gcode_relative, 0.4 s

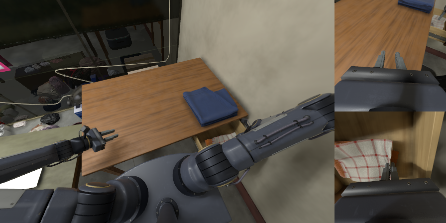R 161 -566 687, 0 8 -100, -4 -100 -8, 3. L 374 180 872, 36 -75 -56, -90 -43 0, 28. Base. Head -17 57. Camera 38 -21 1505, 51 -16 -84, -30 -96 0

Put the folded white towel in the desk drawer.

T1 G91 G1 X0.1 Y0.4 Z0.5 A-0.3 B0.3 C0.0 S23.9
